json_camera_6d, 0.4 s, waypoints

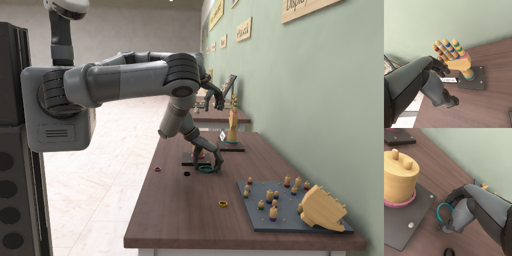R 56 152 1093, -3 97 24, 100 2 3, 58, tips 17 10 124, 27 85 125, 6 84 125, -16 83 121. L 105 -97 1351, -3 97 22, -81 11 -58, 67, tips 17 -4 123, 27 -88 124, 6 -88 125, -16 -88 121. Base. Camera 1156, 3 -97 -23
{"right": {"position": [0.056, 0.152, 1.093], "rotation": [-0.021, -0.236, 0.972, 0.999, 0.022, 0.027], "gripper": 0.058, "thumb": [0.017, 0.010, 0.124], "index": [0.027, 0.085, 0.125], "middle": [0.006, 0.084, 0.125], "ring": [-0.016, 0.083, 0.121]}, "left": {"position": [0.105, -0.097, 1.351], "rotation": [0.591, 0.197, -0.782, -0.806, 0.111, -0.582], "gripper": 0.067, "thumb": [0.017, -0.004, 0.123], "index": [0.027, -0.088, 0.124], "middle": [0.006, -0.088, 0.125], "ring": [-0.016, -0.088, 0.121]}, "base": [0.000, 0.000, 0.000]}

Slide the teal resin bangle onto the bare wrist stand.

{"right": {"position": [0.056, 0.157, 1.094], "rotation": [-0.021, -0.236, 0.971, 0.999, 0.022, 0.027], "gripper": 0.038, "thumb": [0.017, 0.016, 0.124], "index": [0.027, 0.079, 0.125], "middle": [0.006, 0.081, 0.124], "ring": [-0.016, 0.076, 0.121]}, "left": {"position": [0.105, -0.097, 1.351], "rotation": [0.588, 0.198, -0.784, -0.808, 0.113, -0.578], "gripper": 0.068, "thumb": [0.017, -0.004, 0.123], "index": [0.028, -0.088, 0.124], "middle": [0.006, -0.088, 0.125], "ring": [-0.016, -0.089, 0.121]}, "base": [0.000, 0.000, 0.001]}
